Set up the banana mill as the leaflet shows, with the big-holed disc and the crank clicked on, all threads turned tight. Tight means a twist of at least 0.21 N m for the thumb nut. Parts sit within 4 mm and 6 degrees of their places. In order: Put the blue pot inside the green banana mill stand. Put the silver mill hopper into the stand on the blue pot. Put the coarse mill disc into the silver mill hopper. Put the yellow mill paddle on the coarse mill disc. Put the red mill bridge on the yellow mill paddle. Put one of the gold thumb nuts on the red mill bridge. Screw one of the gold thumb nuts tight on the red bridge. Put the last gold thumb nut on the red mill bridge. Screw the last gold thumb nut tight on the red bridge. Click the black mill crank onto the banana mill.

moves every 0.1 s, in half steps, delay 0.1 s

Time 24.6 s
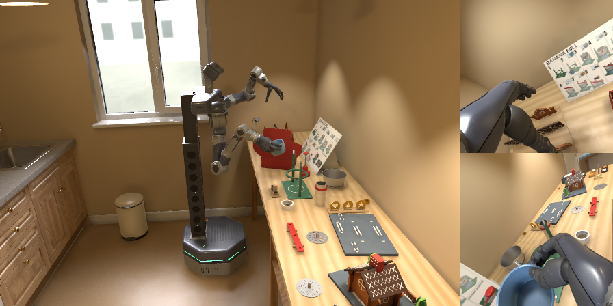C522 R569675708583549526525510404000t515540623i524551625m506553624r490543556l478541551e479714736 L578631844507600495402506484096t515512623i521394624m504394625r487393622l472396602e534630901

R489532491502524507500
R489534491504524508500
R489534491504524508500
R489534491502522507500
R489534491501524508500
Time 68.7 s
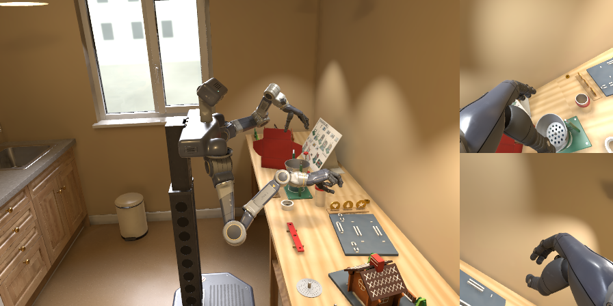C522 R611667561574567490568426502027t515526624i524567625m506567625r490541566l479539560e503694527 L587631667507600494401506484096t515512623i521394624m504394625r487393622l472396602e543630725

R470496404504526498500e460510502
R470494401504528498500e463508502
R471494402504530498500e471508505
R471496402504530498500e477508507
R471496402504528498500e479506504
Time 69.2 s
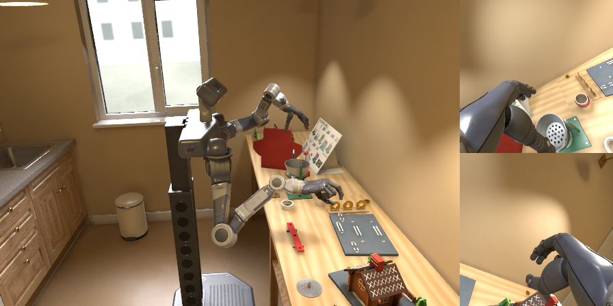C522 R603666531570566473563425480027t515526624i524567625m506567625r490541566l479539560e491698529 L587631667507600494401506484096t515512623i521394624m504394625r487393622l472396602e543630725

R471494402506528499500e486500499
R473494401509528502500e493494492
R473494401512528504500e501484483
R473494401515528507500e504476472
R473494407520526510500e510466465
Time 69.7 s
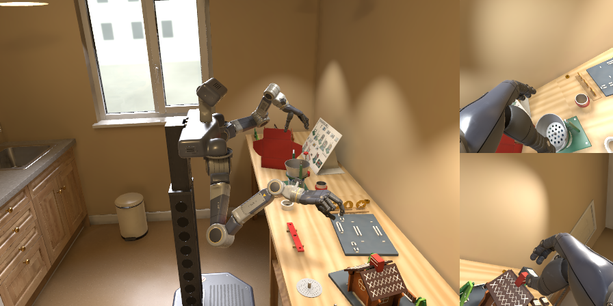C522 R595665503559572462557430457027t515526624i524567625m506567625r490541566l479539560e488695525 L587631667507600495401506484096t515512623i521394624m504394625r487393622l472396602e543631725

R475496411522524514500e515458461
R479496419523522515500e518454461
R480498424525520517500e518452463
R481506430525518517500e517454468
R481514430525518517500
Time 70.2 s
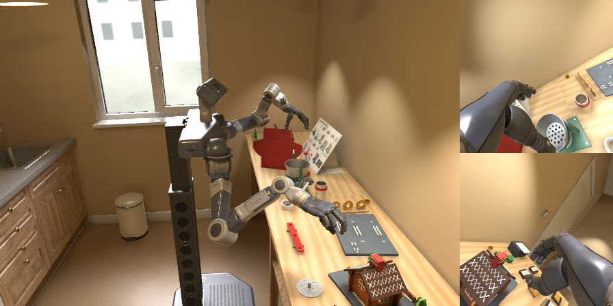C522 R589665482542585469555449433027t515526624i524567625m506567625r490541566l479539560e491685517 L587631667507600495401506484096t515512623i521394624m504394625r487393622l472396602e543630725

R482524428524520518500
R480532427521520519500
R482542428521522519500
R482550428521522519500e521466486
R482556428520522520500
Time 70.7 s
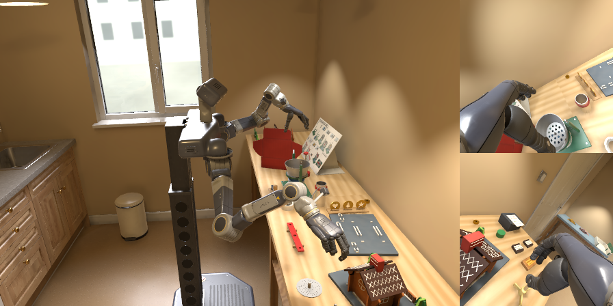C522 R584677461519597486546478414027t515526624i524567625m506567625r490541566l479539560e497674511 L587631667507600495401506484096t515512623i521394624m504394625r487393622l472396602e543630725

R482562428519522522500
R483562434517520521500
R485554441515516517500
R487540455510514513500
R490526470505510509500
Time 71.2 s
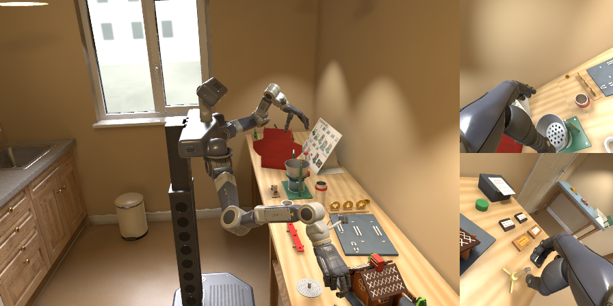C522 R579692445502600500533499406027t515526624i524567625m506567625r490541566l479539560e505667510 L587631667507600495401506484096t515512623i521394624m504394625r487393622l472396602e543630725

R494512485502504504500
hold
hold
hold
hold
R499498504
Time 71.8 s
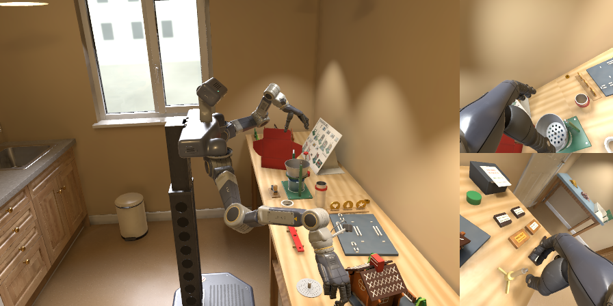C522 R578694442499600501530502405027t515526624i524567625m506567625r490541566l479539560e508665510 L587631667507600495401506484096t515512623i521394624m504394625r487393622l472396602e543630725

hold
hold
hold
R496520502
R496542502
R497548500500502500500
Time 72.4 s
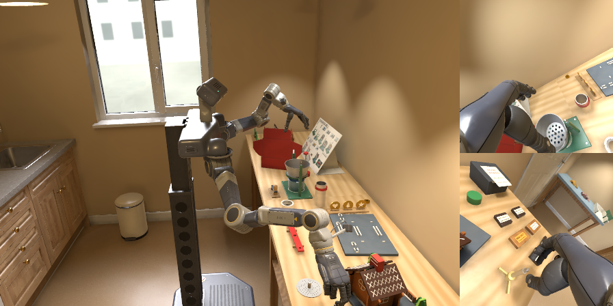C522 R578698443498600501530502405027t515526624i524567625m506567625r490541566l479539560e508667510 L587631667507600495401506484096t515512623i521394624m504394625r487393622l472396602e543630725

R497542500
R499534502
R498526503e496508502
R498512503
hold
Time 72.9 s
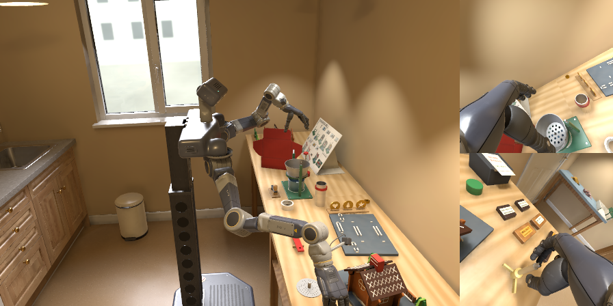C522 R578708442498600501529502404027t515526624i524567625m506567625r490541566l479539560e507671511 L587631667507600495401506484096t515512623i521394624m504394625r487393622l472396602e543631725

R499498502
hold
Rt500504500i500496500m500496500
Rt500505500i500495500m500495500
Rt500505500m500495500
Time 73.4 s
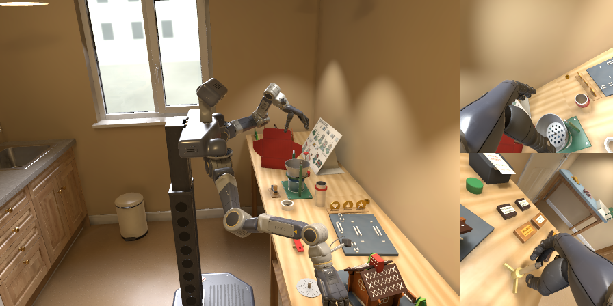C522 R578708442498600501529502404023t515528624i524566625m506565625r490541566l479539560e507670511 L587631667507600495401506484096t515512623i521394624m504394625r487393622l472396602e543631725

Rt500504500i500495500m500495500
Rt500504500i500495500m500495500
Rt500504500i500495500m500495500
Rt500504500i500495500m500495500
Rt500504500i500495500m500494500
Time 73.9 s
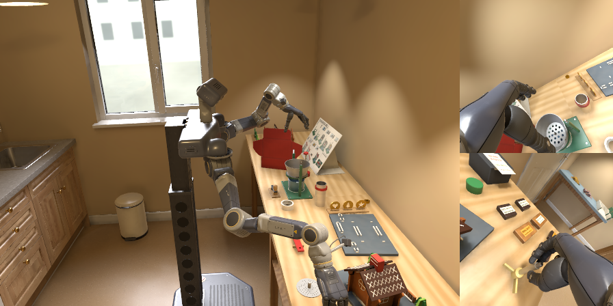C522 R578708442498600501529502404009t515534624i524558625m506558626r490541566l479539560e507670511 L587631667507600495401506484096t515512623i521394624m504394625r487393622l472396602e543631725

Rt499500500i500495500m500499500
Rt500505498i499498499m500498498
Rt501513496i499496498m499495497r500500497l500500498
Rt502519493i498494497m499491496
Rt501515495i499494498m499493497r500500497l501500497
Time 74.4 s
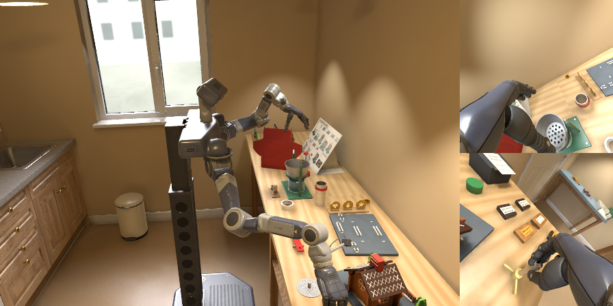C522 R578708442498600501529502404005t515536624i524555625m506556625r490541565l479539559e507670511 L587631667507600495401506484096t515512623i521394624m504394625r487393622l472396602e543631725

Rm500493497r500500497l501501497
Rt501513496i498493497r500500497
Rr500500497l500500498
Rr500500497l500500498
R498492503 L496498505
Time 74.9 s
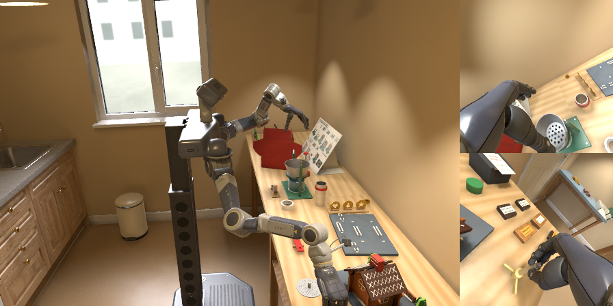C522 R578708442498600501529502404004t516537624i524556625m506555625r490540561l479539555e507671511 L587631667507600495401506484096t515512623i521394624m504394625r487393622l472396602e543631725

R496466502r500501497l500501498 L497494518502498491500e484492521
R498434503 L496490532505498481500e466484542
R499414512500498497500t501514495i499492497l500501498 L493486542505496476500e455484552
R501406526501494498500t501515494m500492496r499501498 L493486548507496475500e451486551
R504406538500490500500t501517494i498491497m499491496l500501499 L495488549505496474500e453498545
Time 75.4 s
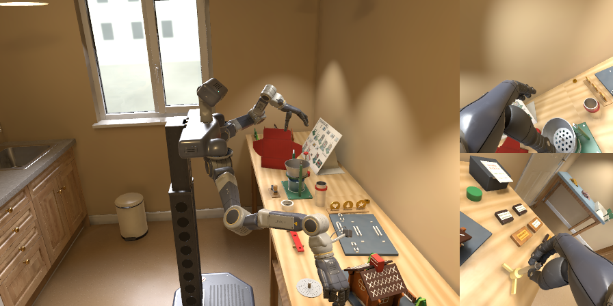C522 R578694444499600501530501405004t516537624i524556625m506555625r491541557l479541552e507665509 L587628673521598499404520483096t515512623i521394624m504394625r487393622l472396602e534627735

R509408547500488500500t501518493i497490496m499490495r499501499l500501499 L495490549506496472500e461516538
R511410551500488500500r500501499 L496490548506496472500e462524536
R511408554500486500500 L498492549506496472500e460528535
R510410556500484500500 L497496550505494474500e459532534
R511414561500484500500 L494498551505494474500
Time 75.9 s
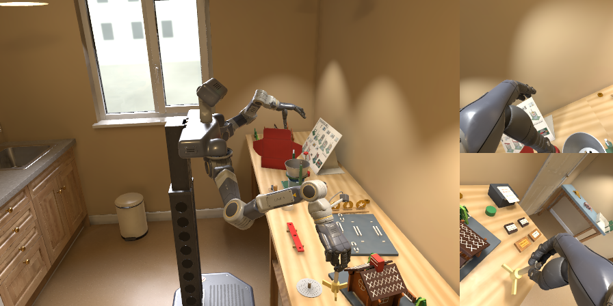C522 R581670456499600501542501409003t515537624i524555625m506555625r490543556l478542551e509656507 L588626687545589506413546481096t515512623i521394624m504394625r487393622l472396602e522633745

R514432574500482500500 L495500549506496472500
R517452586500478500500 L497500550506496472500
R520474596502476501500 L496502558506496472500e451572521
R522490600502474501500e512510507 L496502565507494475500e444574520
R522498603500474500500e512512507 L498502574506494482500
